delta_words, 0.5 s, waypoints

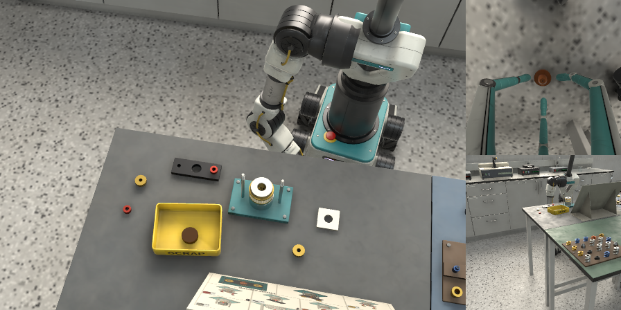R 268 2002 729, 1 100 -1, 100 -1 -6, 64, tips 0 -38 199, 33 19 199, -33 19 199. Base. Camera 2065, -1 87 49, 100 1 0

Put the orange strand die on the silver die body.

R left 3 down 20 ccw 13 close 8t500502500i498499500m502498500
